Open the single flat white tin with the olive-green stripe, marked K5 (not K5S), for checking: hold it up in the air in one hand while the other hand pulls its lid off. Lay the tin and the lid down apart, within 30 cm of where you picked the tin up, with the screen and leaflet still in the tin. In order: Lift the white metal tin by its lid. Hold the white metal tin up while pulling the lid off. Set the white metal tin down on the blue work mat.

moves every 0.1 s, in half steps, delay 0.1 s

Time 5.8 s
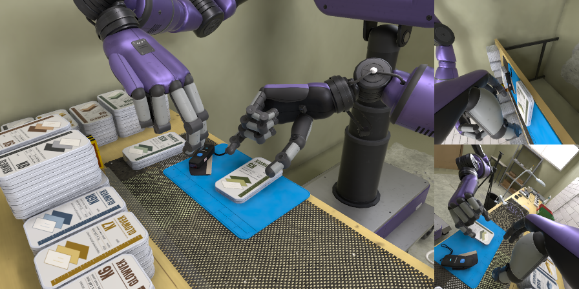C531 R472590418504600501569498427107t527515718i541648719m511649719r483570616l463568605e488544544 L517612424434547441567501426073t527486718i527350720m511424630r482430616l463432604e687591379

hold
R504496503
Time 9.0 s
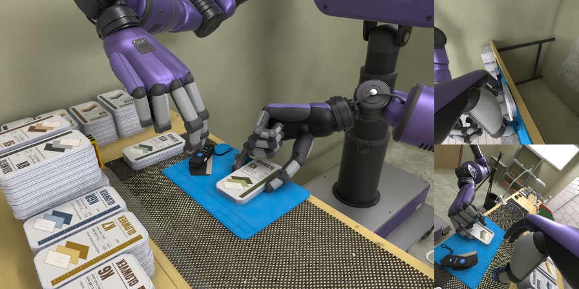C531 R472590418504600501569498427107t527515718i541648719m511649719r483570616l463568605e488544544 L518625424434546441567501426058t526476718i527361719m511423612r483429599l462428590e693596383

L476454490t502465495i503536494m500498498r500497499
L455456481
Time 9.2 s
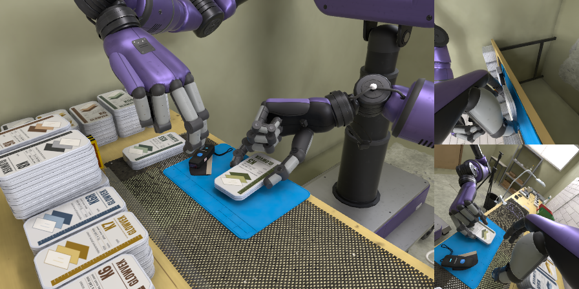C531 R472589418504600501569498427107t527515718i541648719m511649719r483570616l463568605e488544544 L516619422434546441567501426059t526476718i527361719m511422610r483427599l462426589e689593381

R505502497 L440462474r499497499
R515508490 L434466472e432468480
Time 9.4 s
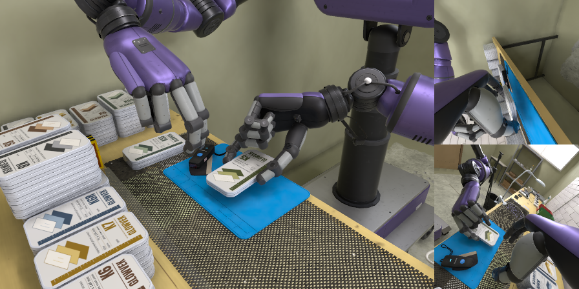C531 R472589418503600501569498427107t527515718i541648719m511649719r483570616l463568605e488544544 L511616420434546440567500426059t526476718i526361719m511421609r483426598l462426589e686592380

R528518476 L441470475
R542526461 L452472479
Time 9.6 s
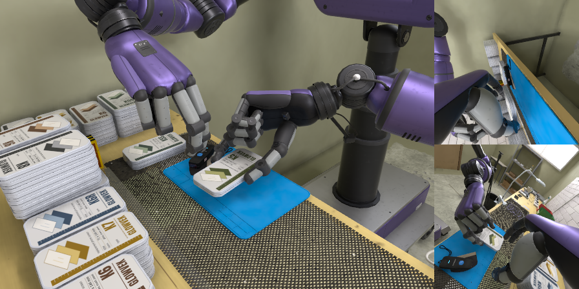C531 R474592415504600501569498427107t527515718i541648719m511649719r483570616l463568605e490544542 L502612416435547440568500426059t526476718i526361719m511421609r482425598l462426589e676587377

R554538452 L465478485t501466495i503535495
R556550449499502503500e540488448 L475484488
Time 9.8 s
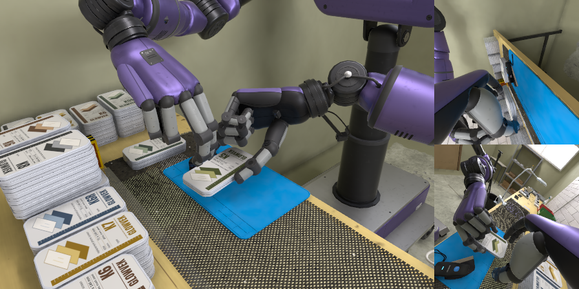C531 R478595411505600501569498427107t527515718i541648719m511649719r483570616l463568605e492544540 L498610415435547440568500426059t526476718i526361719m511421609r482425598l462426589e674586377

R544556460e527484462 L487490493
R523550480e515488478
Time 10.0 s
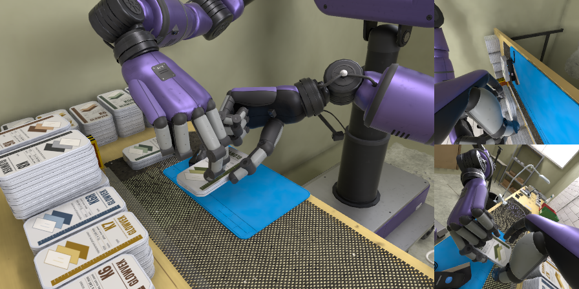C531 R485603405504600503569500427107t527515718i541648719m511649719r483570616l463568605e496543534 L496609413435547440568500426059t526476718i526361720m511421609r482424598l461426589e671585376

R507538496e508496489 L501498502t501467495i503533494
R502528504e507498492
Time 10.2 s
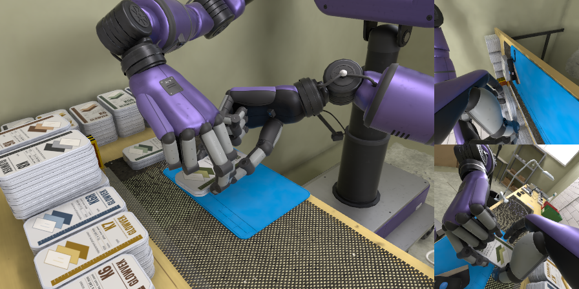C531 R486608404503600503569500427107t527515718i541648719m511649719r483570616l463568605e496543535 L496609413435547441567500426059t526476718i526361720m511421609r482424598l462426589e671585376

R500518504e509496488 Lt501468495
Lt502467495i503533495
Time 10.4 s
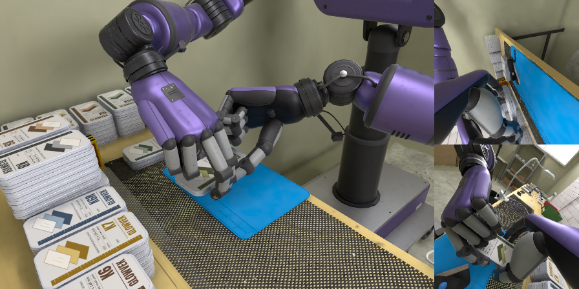C531 R486610404503600502568499427107t527515718i541648719m511649719r483570616l463568605e495544535 L496609413434547441567501426059t525476718i526361719m511421609r482424598l462426589e671585376

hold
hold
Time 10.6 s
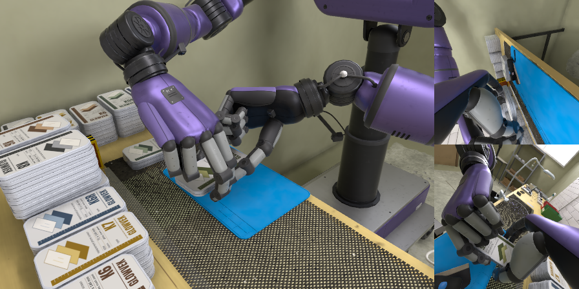C531 R485610404503600501568499427107t527515718i541648719m511649719r483570616l463568605e495544537 L496609413434547441567501426059t525476718i526361719m511421609r482424598l462426589e672585376

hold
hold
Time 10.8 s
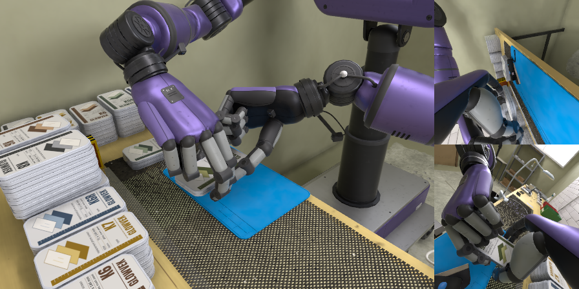C531 R486610404503600501568498427107t527515718i541648719m511649719r483570616l463568605e495545537 L496609413434547441567501426059t525476718i526361719m511421609r482424598l461426589e672585376

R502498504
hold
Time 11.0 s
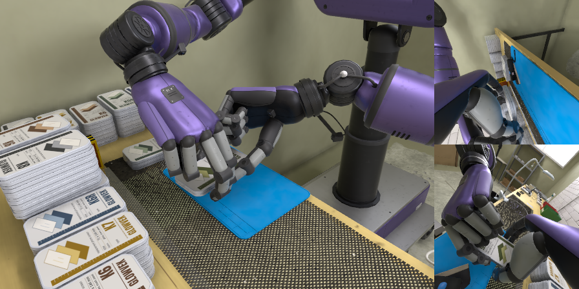C531 R486610404503600501568498427107t527515718i541648719m511649719r483570616l463568605e494545537 L496609413434547441567501426059t525476718i526361719m511421609r482424598l461426589e672585376

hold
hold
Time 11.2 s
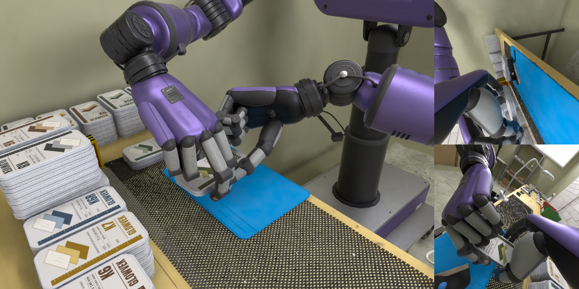C531 R486610404503600501568498427107t527515718i541648719m511649719r483570616l463568605e494545537 L496609413434547441567501426059t525476718i526361719m511421609r482424598l461426589e672585376

Rt500508500i500492500m500492500
Rt500512500i500488500m500488500
